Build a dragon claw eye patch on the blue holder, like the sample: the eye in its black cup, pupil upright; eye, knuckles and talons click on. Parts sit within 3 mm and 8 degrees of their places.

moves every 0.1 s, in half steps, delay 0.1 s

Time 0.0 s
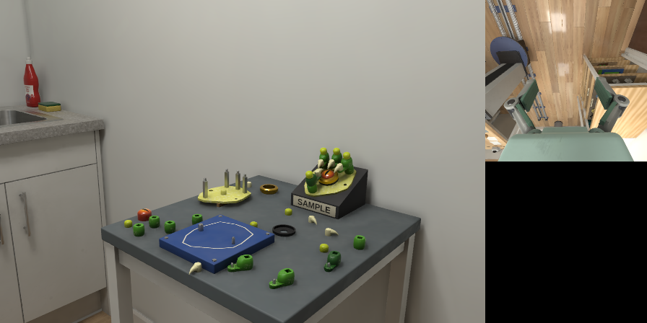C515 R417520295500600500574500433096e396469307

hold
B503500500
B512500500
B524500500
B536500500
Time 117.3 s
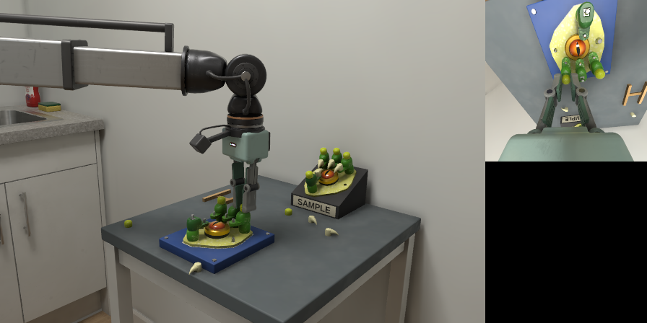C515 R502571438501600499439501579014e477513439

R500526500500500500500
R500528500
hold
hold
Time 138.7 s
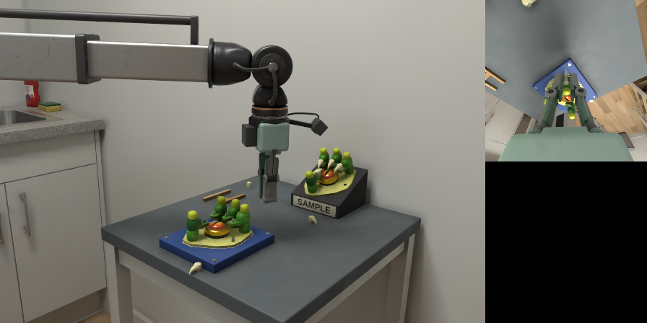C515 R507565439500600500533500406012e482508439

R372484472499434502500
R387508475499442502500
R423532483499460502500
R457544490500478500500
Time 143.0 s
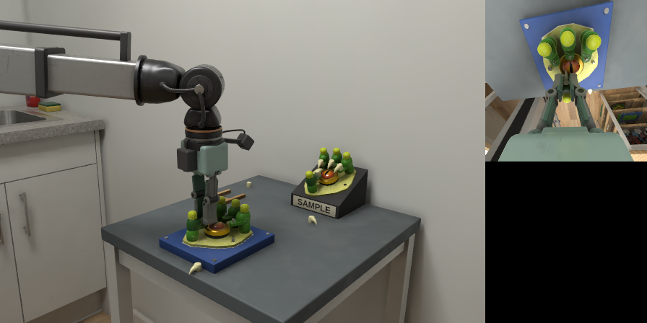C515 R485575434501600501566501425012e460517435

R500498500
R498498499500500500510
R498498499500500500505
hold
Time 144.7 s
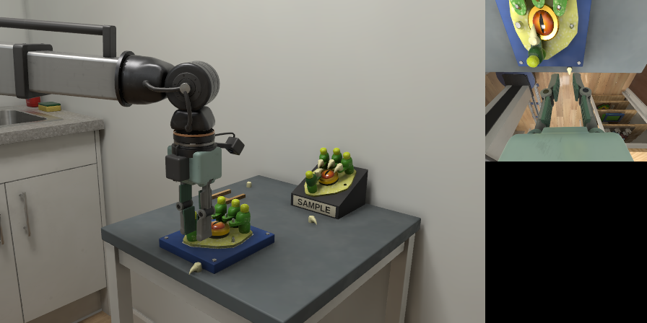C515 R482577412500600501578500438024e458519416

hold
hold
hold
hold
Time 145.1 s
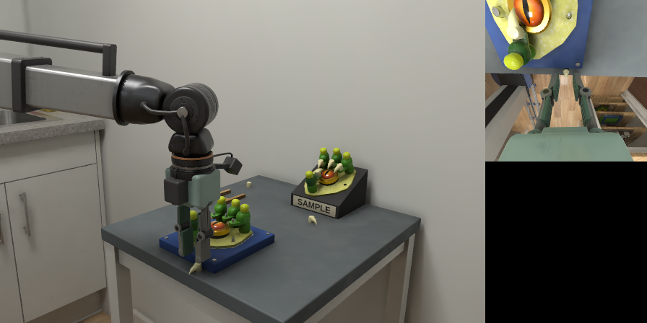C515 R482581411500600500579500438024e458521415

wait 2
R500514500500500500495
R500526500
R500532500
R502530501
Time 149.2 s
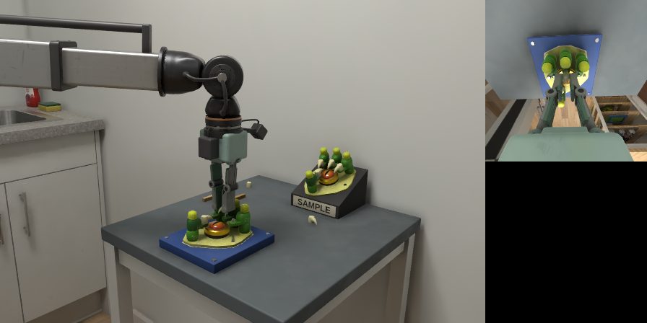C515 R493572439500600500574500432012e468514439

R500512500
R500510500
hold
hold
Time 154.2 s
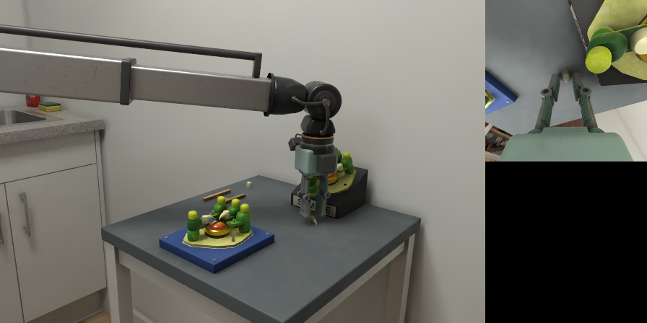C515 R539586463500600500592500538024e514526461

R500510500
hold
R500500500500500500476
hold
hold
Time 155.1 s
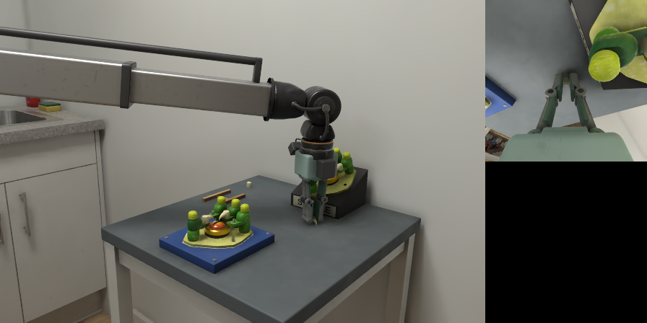C515 R539587463500600500592500538012e514527461

hold
R491476495500508500500
R480452486500520500500
R455432467500542500500
R433432452500562500500
R416442440500576500500
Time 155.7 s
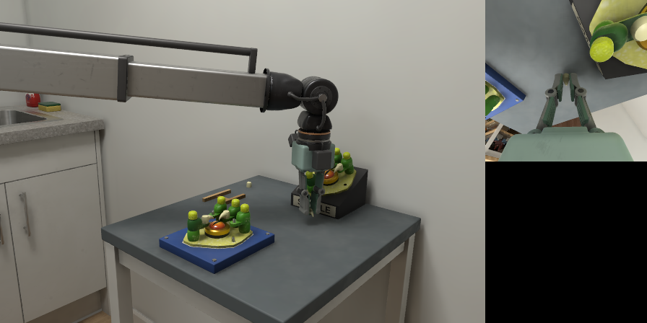C515 R534579460500600500597500523012e508519456

R409450435500582500500
R408458434500586500500
R408460434500586500500
R406460433500588500500
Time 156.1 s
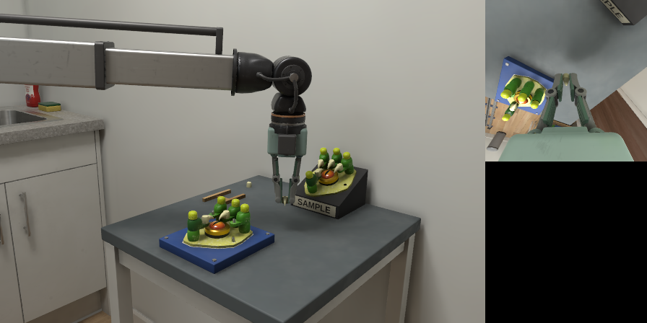C515 R519570449500600500597500475012e491511446

R408464434499586502500
R412480438499582502500
R424498447499572502500
R445520459500552500500
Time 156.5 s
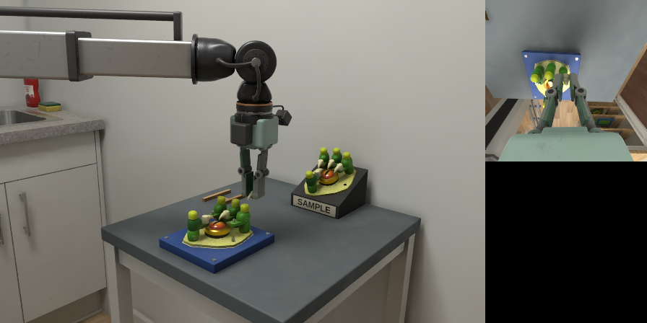C515 R503565438500600500572500431012e476508437

R466534476500532500500
R485530488
hold
hold
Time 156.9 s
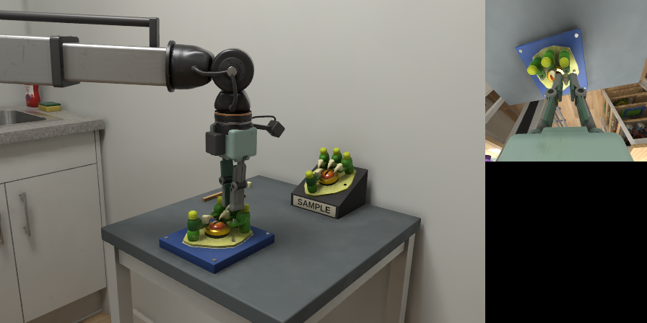C515 R497570433500600500558500419012e472512434

hold
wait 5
R499502502
R499506502501500498500
R499510502
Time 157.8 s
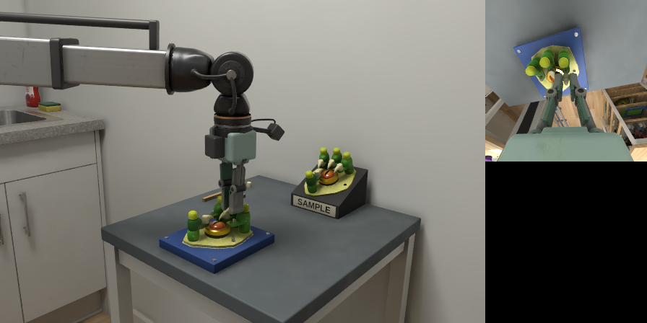C515 R497570434500600500558500419012e472512434

R500510500
R502510501
R502512501
R500512500
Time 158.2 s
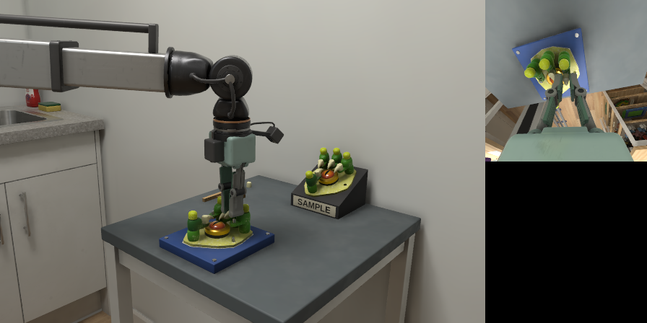C515 R497572434501600501558500419012e472514434

R500512500
R500510500
hold
hold
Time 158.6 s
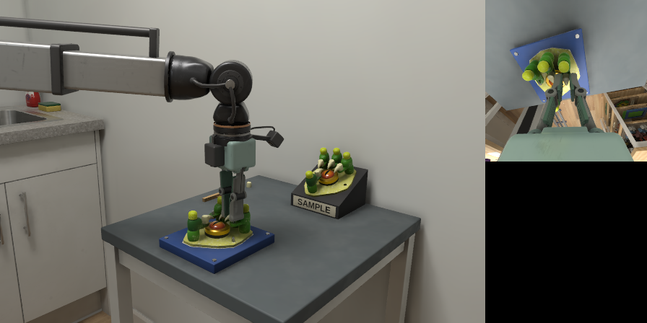C515 R497574434501600501558500419012e472515434

hold
hold
R497502501
hold
R497506503
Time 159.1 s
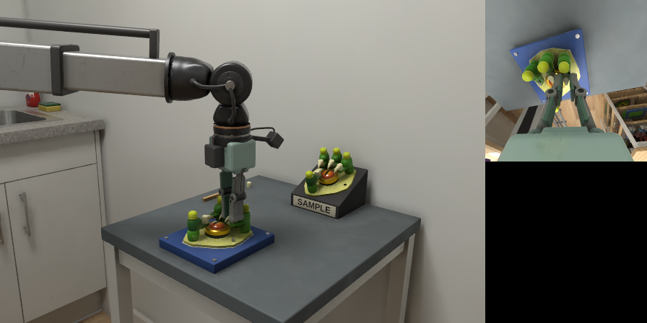C515 R497574434501600501558500419012e471515434

R497510501
R499514502
R500516500
R500520500
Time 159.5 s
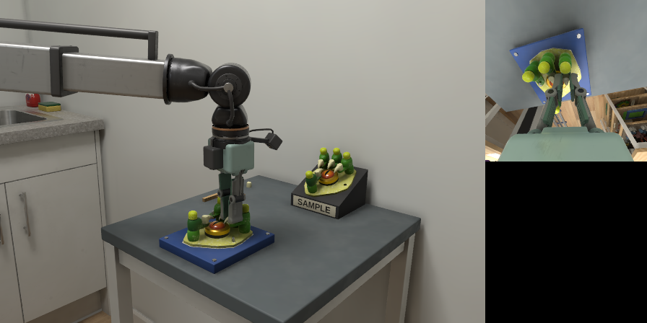C515 R497575434501600501558500419012e471516435

R500524500
R500528500
R500532500
R500530500499500502500
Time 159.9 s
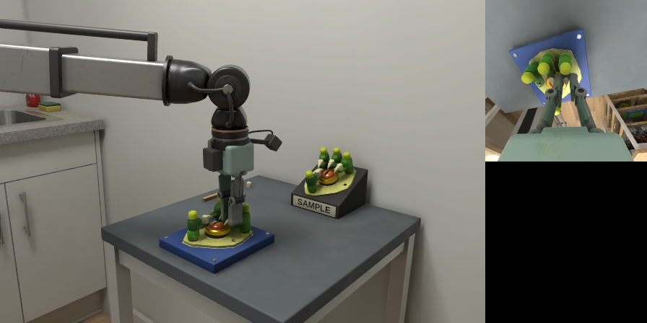C515 R497575434502600501558499419012e471517435

hold
hold
hold
R500514500
R500500500
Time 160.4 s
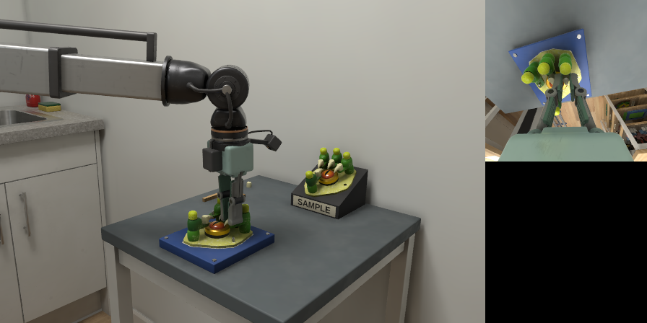C515 R497575434502600501558499418012e471517435

R500498500
R500498500500500500510
R500500500500500500505
hold
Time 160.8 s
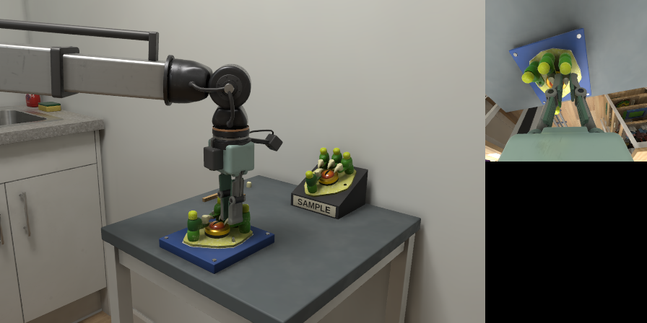C515 R497575434501600500558500418012e471516435

hold
hold
hold
R500494500
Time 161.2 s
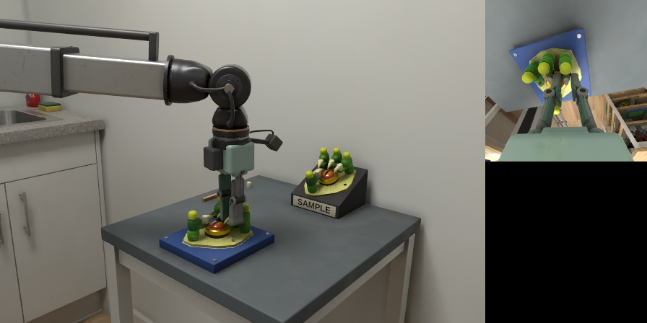C515 R497575434501600500558500418017e471516435

R500470500
R500446506499504502500
R504440538499526502500
R509452576499552502500
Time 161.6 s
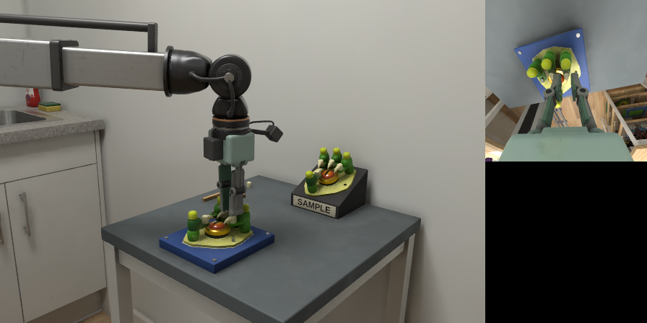C515 R497568436501600500554500416017e471510436

R512478608499572502500
R512500623500582500503
R513514625500584500500
R515520628500586500500
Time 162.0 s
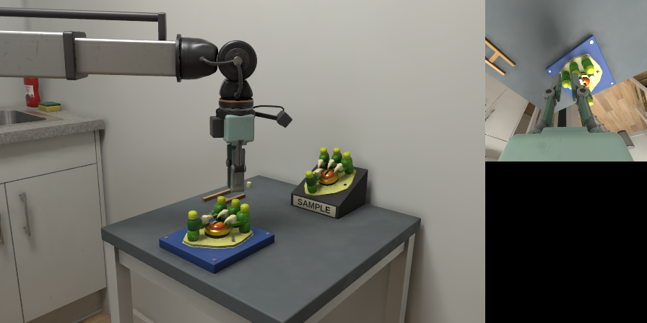C515 R499566455500600499512499401017e474509454

R515522626502586501500
R515522626503586499500
R513522625501586498500
R513522627500588500500
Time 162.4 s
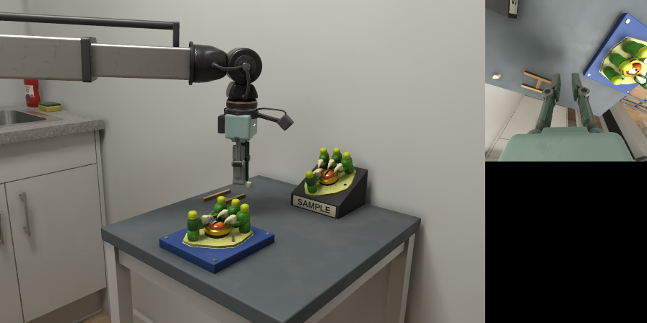C515 R502570477500600500462500407020e477512473

R513522627500588500500
R513522625502586501503
R513522625503586499500
R514522624501586498504
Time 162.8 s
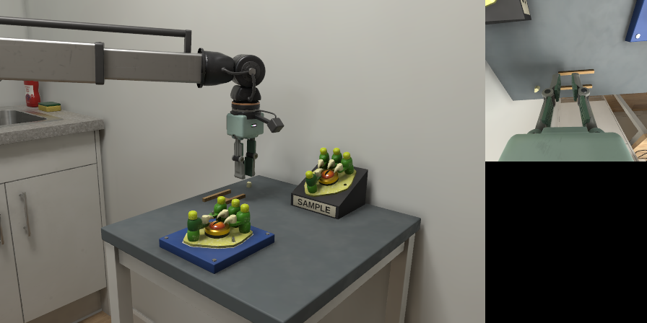C515 R504574499500600500421500438023e480515492

R513524616500580500500
R511528605500572500500
R507532580502554501500
R507532554502538501500
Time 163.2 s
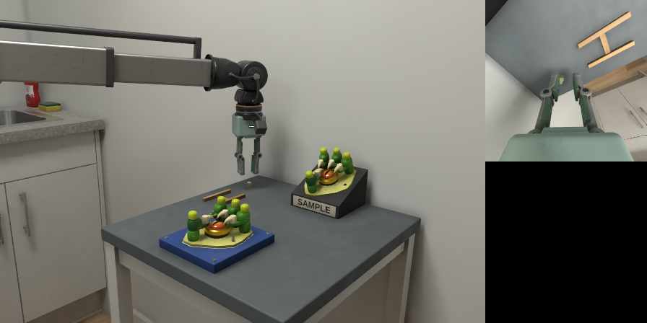C515 R506578517500600499403500477024e483519509

R504524529
R502512511500510500500
hold
hold
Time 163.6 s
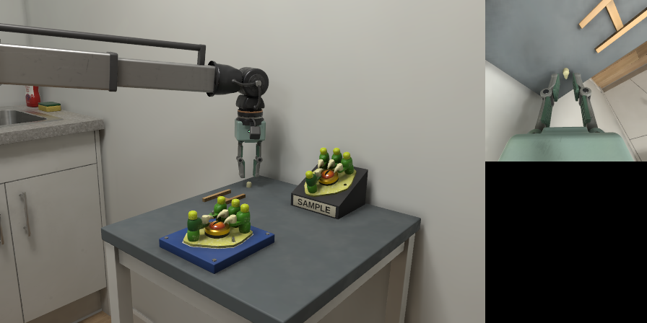C515 R507581521500600500401500486024e484522512

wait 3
R500514500
R500526500
R500532500
R500528500
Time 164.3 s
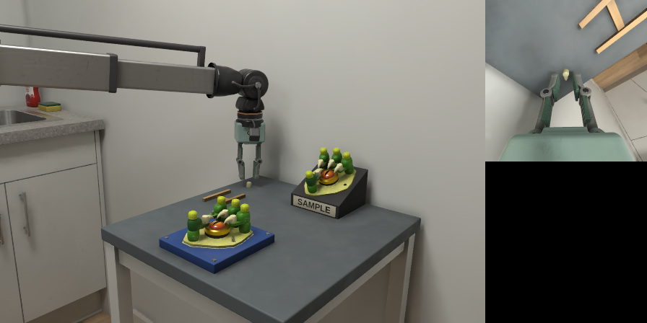C515 R507584521500600500401500486024e484525512

R500518500
hold
hold
R500500500501500498476
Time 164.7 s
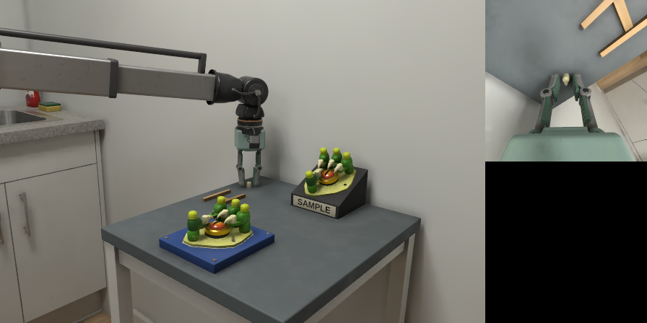C515 R507587521500600500401500486024e484527512

hold
hold
hold
hold
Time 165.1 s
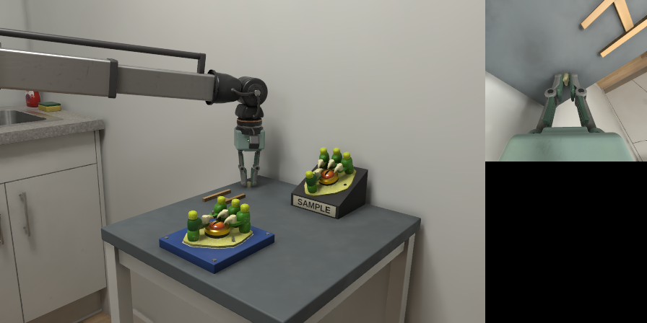C515 R507587521500600500401500486012e483527512

hold
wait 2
R497480486500486500500
R492460467500468500500
R485450438500444500500
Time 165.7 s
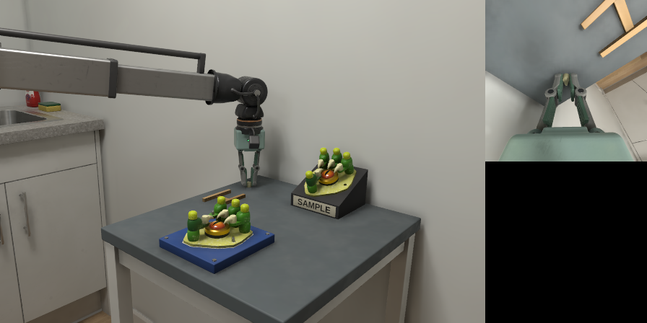C515 R506585520501600500402500482012e483525510

R479454415499424502500
R475464398499410502500
R475470394500404500500
R474472391500402500500
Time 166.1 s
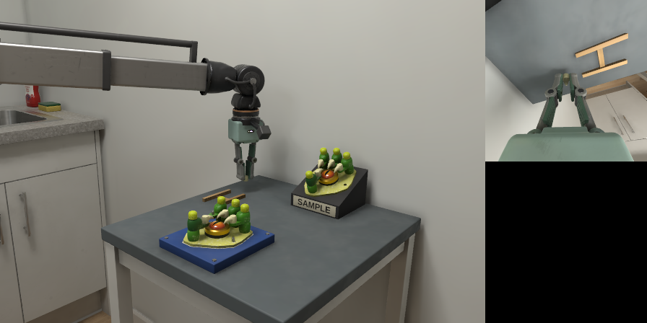C515 R503578505500600500419500441012e478518495

R473474393500402500500
R473474393498402499500
R473474393498402499500
R475474394498402499500
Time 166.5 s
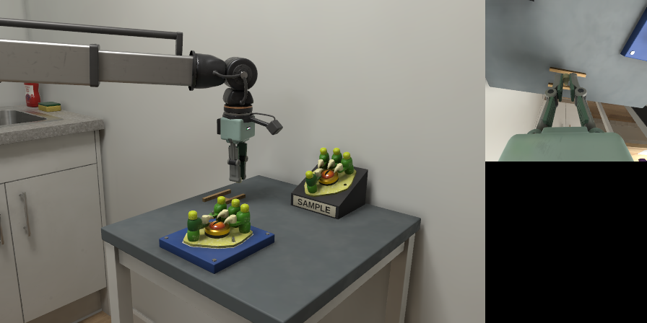C515 R498573487500600501465501406012e473514479

R475474394499402502500
R476474392499402502500
R474474391500402500500
R473476393500402500500
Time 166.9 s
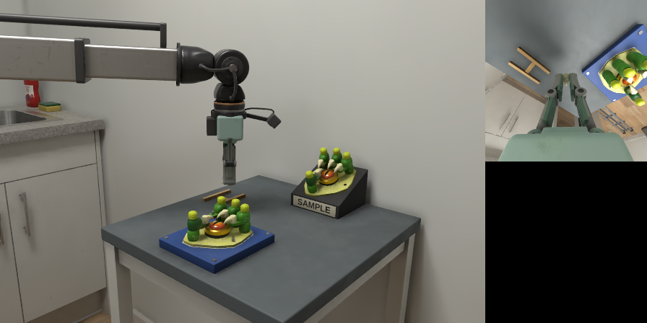C515 R494568468500600500522501402012e468510462

R474478396498402499500
R477488399498406499500
R478500408498416499500
R484518431500436500500
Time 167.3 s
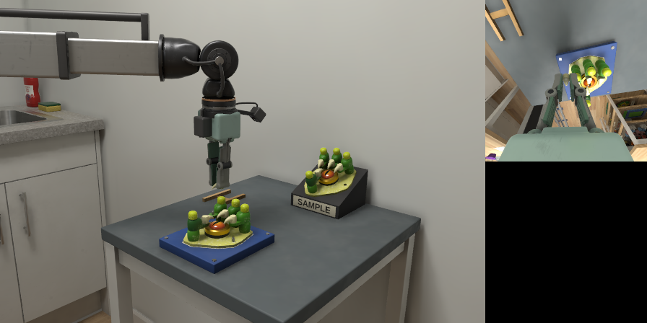C515 R489565450500600500571500430012e464508447

R490530455500458500500
R495528479500478500500
R497516490
hold
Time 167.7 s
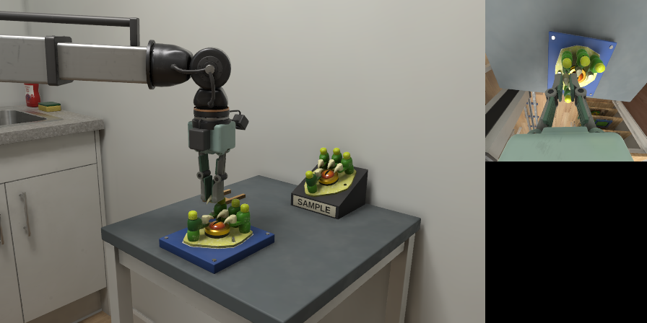C515 R487569443500600501586500449012e462512442

hold
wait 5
R500502500
R500506500499498502500
R500510500
